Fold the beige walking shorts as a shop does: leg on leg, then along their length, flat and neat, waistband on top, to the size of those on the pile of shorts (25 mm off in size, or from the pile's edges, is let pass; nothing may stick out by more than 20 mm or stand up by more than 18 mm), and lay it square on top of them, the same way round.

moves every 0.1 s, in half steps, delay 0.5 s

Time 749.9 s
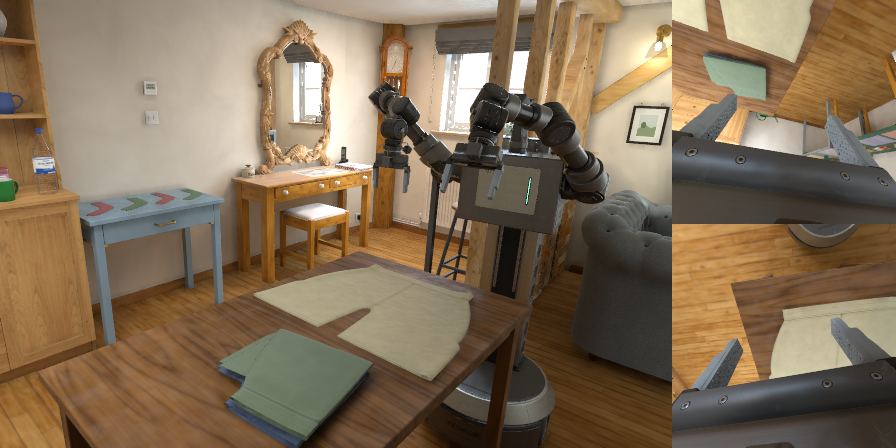C516 R553581646500600500582500442110e550500709 L584557519469584455582500442110e659515578

R491498511491496492500e499508535
R488496513489494491500e498512544
R485496516487492490500e493520551
R483498517482490489500e493526559
R483498517479488484500e492534567
R484500519476484484500e492542570
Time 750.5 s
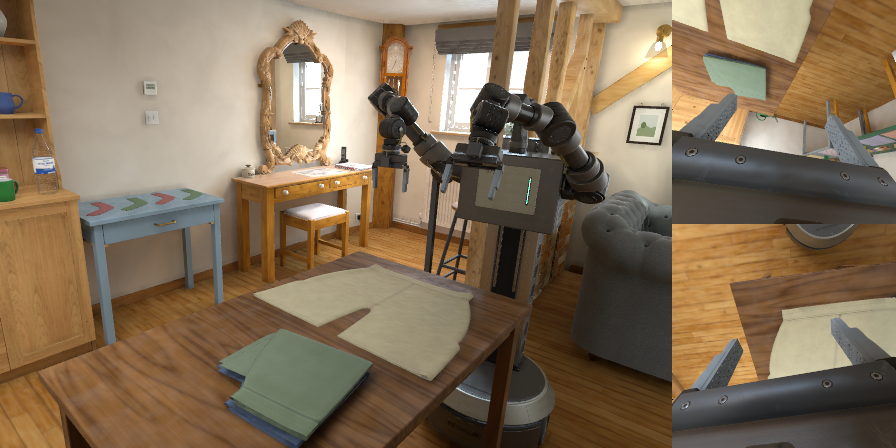C516 R553581647502600498582497443110e550501712 L584557519469584456582500442110e659515578

R485502516470482484500e492550573
R485506513466478485500e490560574
R488508510462476483500e489570570
R491510505457472484500e487580564
R493514498451468486500e483592560
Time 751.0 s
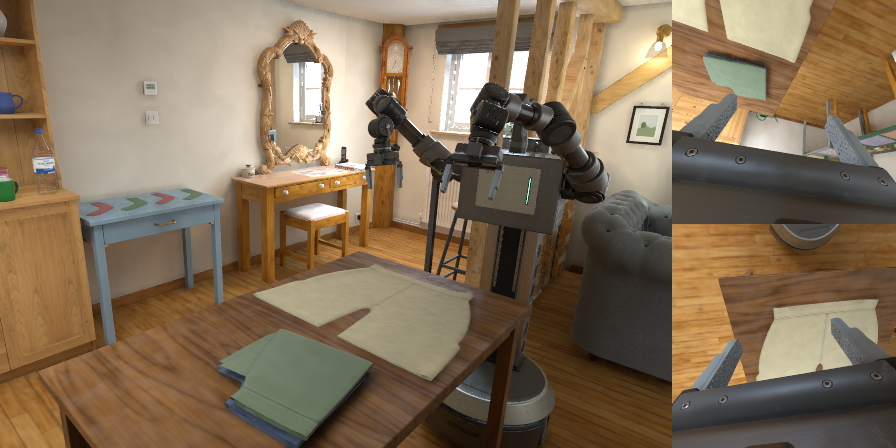C516 R549580651513598485585481451110e548507726 L584557519469584456582500442110e659514578

R499516490447466487500e479602549
R504516480444464490500e476610534
R512516468438462492500e474618522
R519516457434460496500
R527512448429458497500e469618485
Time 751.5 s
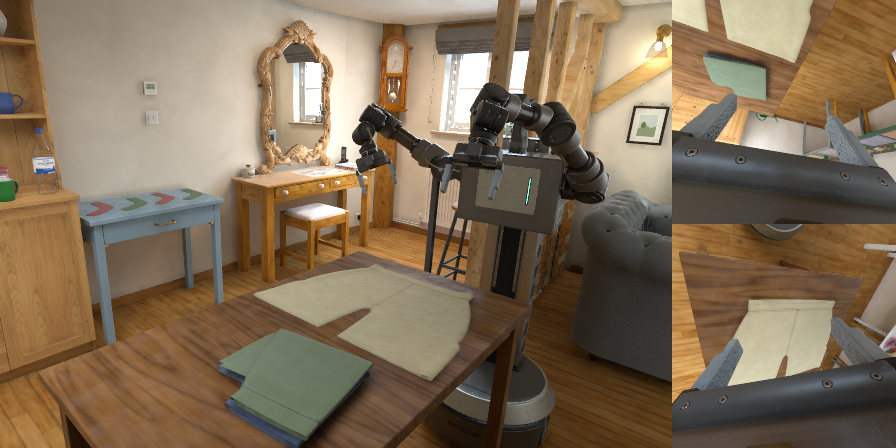C516 R545582654533585460588457480110e546523744 L584557519469584456582500442110e659515578

R534510439426458500500
R544504428426458503500e465608443
R554502422427460504500e462600425
R560498417434464506500e464582409
R564506418447468506500e468562401
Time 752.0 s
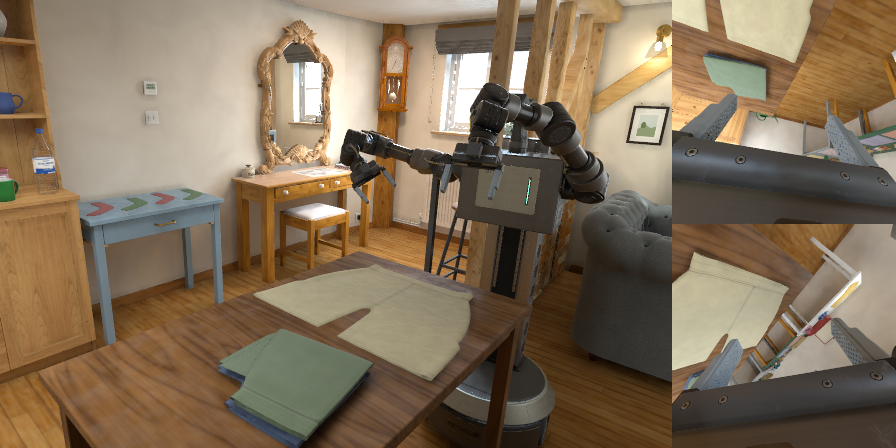C516 R547586648557554438582453534110e539552752 L584557519469584455582500442110e659514578

R564510418463472506500e473542394
R567518419481474506500e473520386
R563528423498478510500e477498388
R561536427510482515500e482482389
R556540433518484518500e487466393
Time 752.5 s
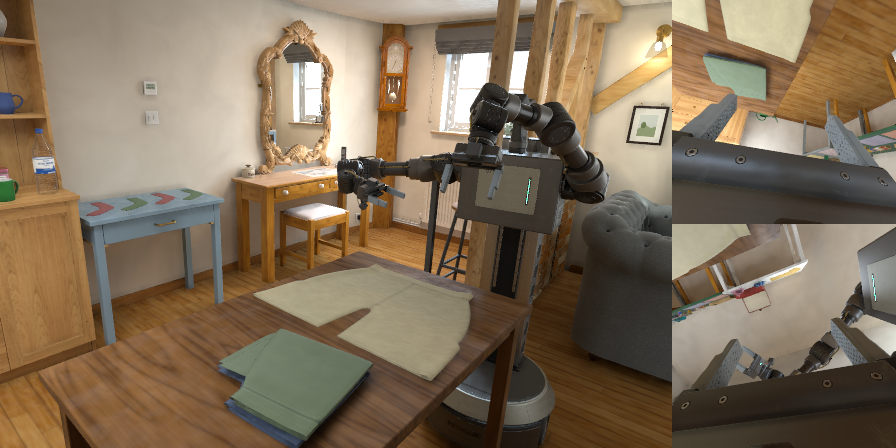C516 R559587630580515441560494580110e530579736 L584557519469584455582500442110e659515578

R551542440524486525500e494454395
R541542449526488530500e498440399
R532544457527490535500e506432405
R518542463525492539500e511420411
R505538472524494543500e514414422
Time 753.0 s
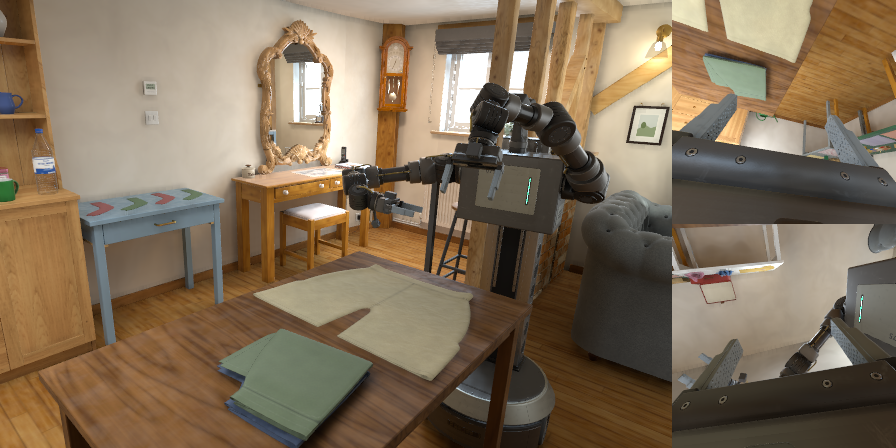C516 R575593609590513459540509591110e524583707 L584557519469584456582500442110e659515578

R490534477522496544500e519408431
R477528483521500546500e527410440
R466520487519502547500e533410446
R454512492516504547500e534412457
R445504494516506547500e538414462
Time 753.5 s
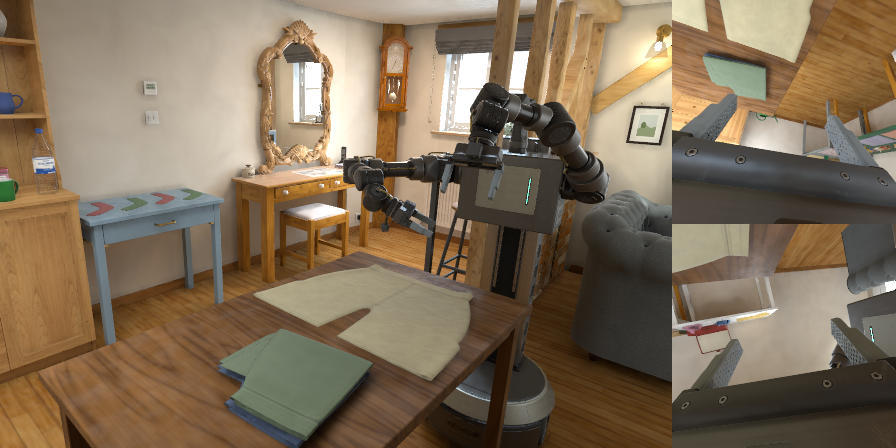C516 R585604596586544475529497596110e524568681 L584557519469584456582500442110e659515578

R439498497518508545500e542418464
R436490499517512544500e544424468
R434484504515514542500e543430476
R434478506514518541500e543436479
R438474508514518538500e543442482
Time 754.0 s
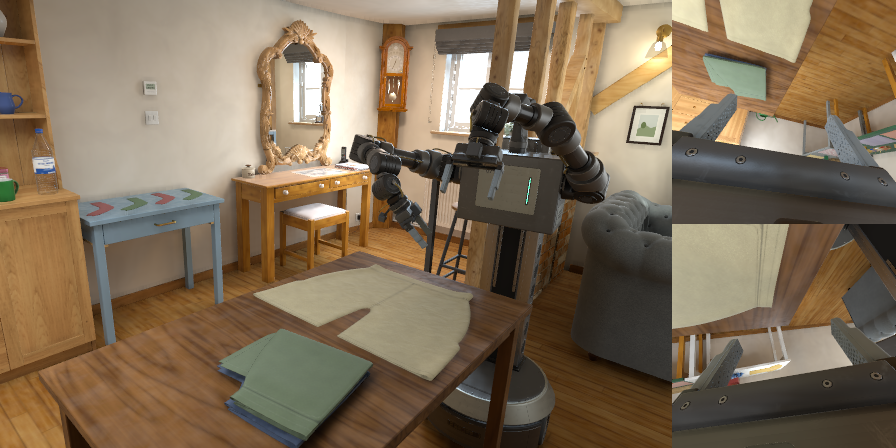C516 R578611592561578487531492595110e531545666 L584557519469584456582500442110e659515578

R444472508512518535500e539450485
R452472509509516529500e534460487
R461474507507512523500e528468492
R471480506504510517500e522476495
R481486506503506513500
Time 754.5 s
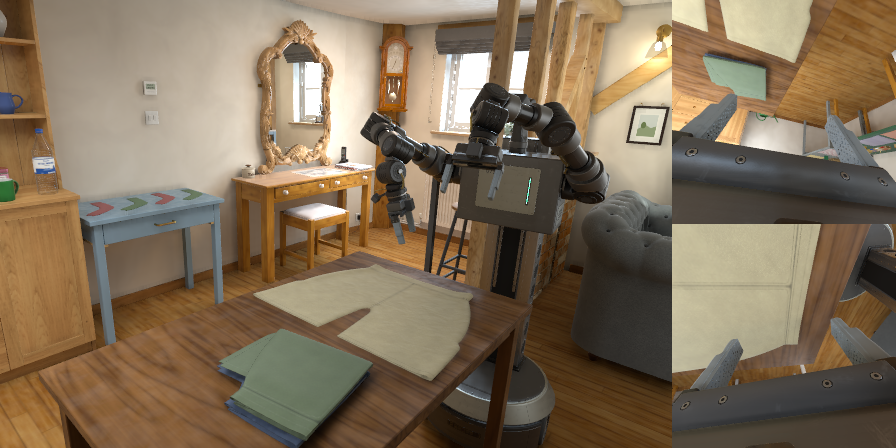C516 R562608592527596494544493589110e541526659 L584557519469584456582500442110e659515578

R490492503501504507500
hold
hold
hold
B500500497
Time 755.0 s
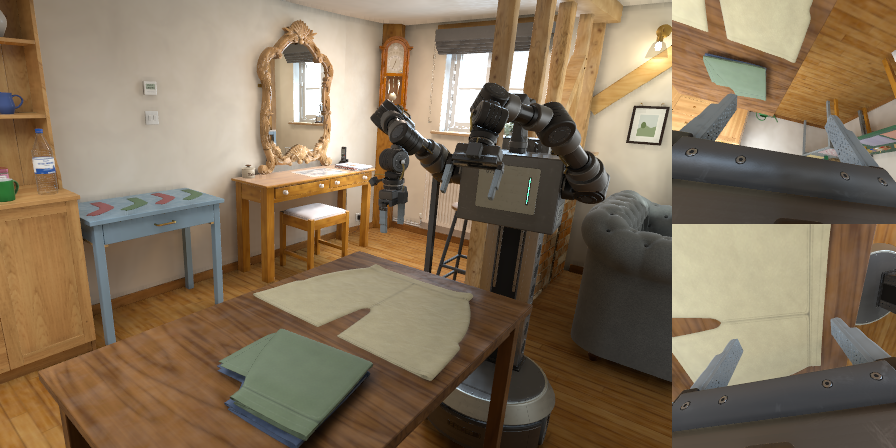C516 R550601594503600499556499583110e549516656 L584557519469584456582500442110e659515578

B500500490
B500500481
B500500473
R497500503 L495498504 B500500466
B500500459
R500500503 L500500503 B500500452
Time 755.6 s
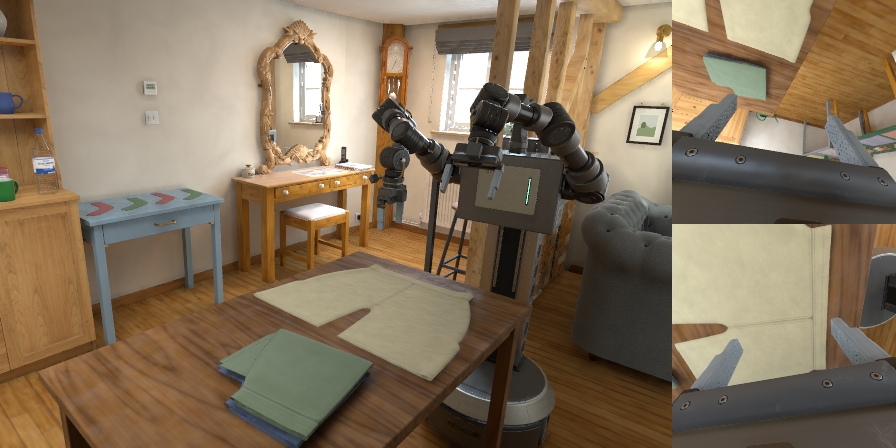C516 R549600595500600500558500581110e550515657 L584557519469584456582500442110e659515578

L500500503 B500500446
B500500441
B500500435
R500500503 L500500503 B500500431
L500500503 B500500426
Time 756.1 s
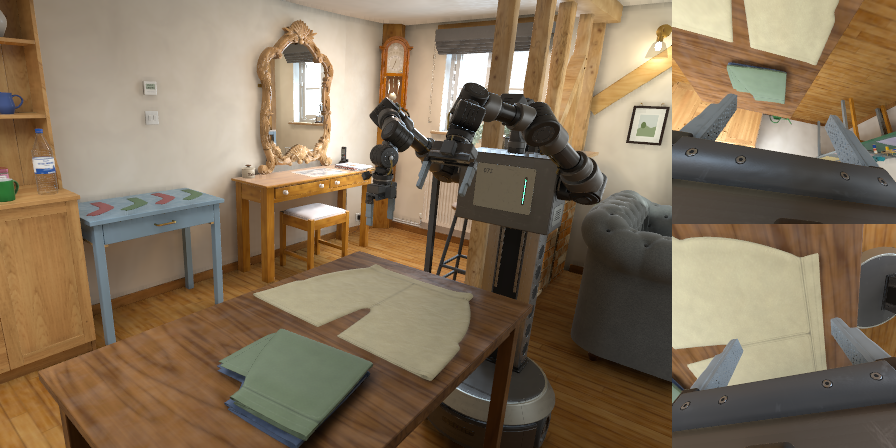C516 R540600609500600500566500575110e549515671 L567556530464584459575500434110e648515581

B500500422
R500498503 B500500420
B500500418
B500500418
L501498502501502502500 B500500417
